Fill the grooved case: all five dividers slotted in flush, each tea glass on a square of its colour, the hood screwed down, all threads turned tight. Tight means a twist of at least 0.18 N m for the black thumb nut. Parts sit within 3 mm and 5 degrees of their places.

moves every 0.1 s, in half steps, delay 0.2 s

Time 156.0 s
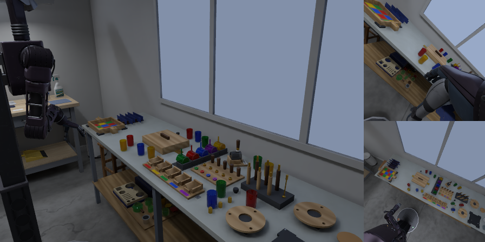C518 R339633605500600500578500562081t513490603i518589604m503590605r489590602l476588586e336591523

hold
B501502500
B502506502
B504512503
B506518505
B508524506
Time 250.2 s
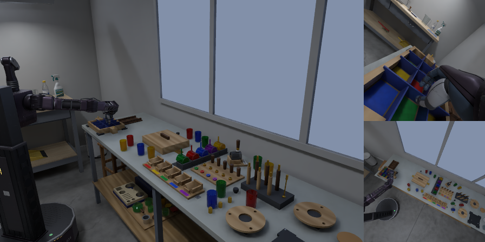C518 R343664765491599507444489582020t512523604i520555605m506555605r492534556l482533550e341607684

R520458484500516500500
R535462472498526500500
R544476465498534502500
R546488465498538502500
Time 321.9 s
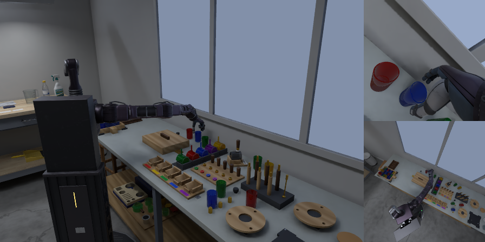C518 R524660690500600500581500559061t513502604i520576605m505577605r492534556l482533550e471601619

hold
hold
hold
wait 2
R494498499
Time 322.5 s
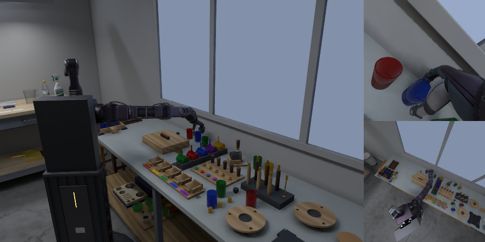C518 R524663690500600500581500559062t513502604i520576605m505577605r492534556l482533550e470602620

hold
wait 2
Rt500506500i500496500m500495500
hold
Ri500496500m500495500
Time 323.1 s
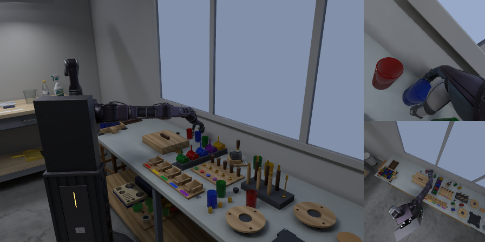C518 R524663690500600500581500559061t513502604i520576605m505577605r492534556l482533550e470602619

Rt500505500i500496500m500495500
Rt500505500i500496500m500495500
Ri500496500m500495500
Rt500504500i500495500m500495500
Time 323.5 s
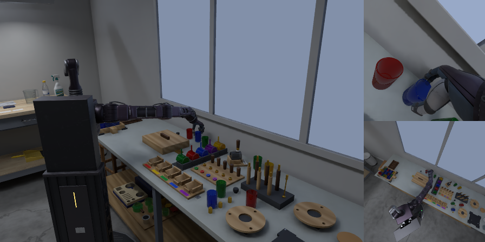C518 R524663690500600500581500559049t513509604i520571605m505570605r492534556l482533550e470602619

Rt499500500i500495500m500499500
Rt500499500i500495500m500501500
Rt500505499i500499499m500497499r500500499
Rt501513499i500497500m500494499r500500498l500500498
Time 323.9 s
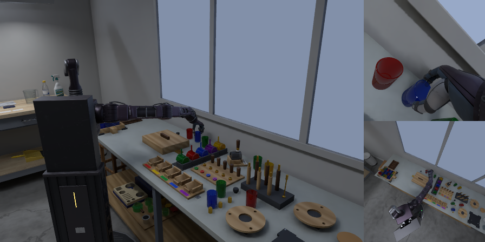C518 R524663690500600500581500559044t513510605i520566606m505567606r492534556l482533550e470602619

Rt501518497i499495499m500492498r500500497l501500498
Rt501516498i499493499
Ri499491499m500491498r500500498l501500498
Rt501515498r500500498
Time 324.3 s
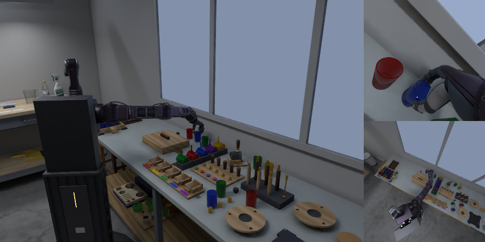C518 R524663690500600500581500559041t513513604i520567605m505566605r492534553l483533548e470602619

Ri499492499r500500498l500500498
Rr500500498l500500498
R498490498
R498474498r500500498l500500498
R496450498
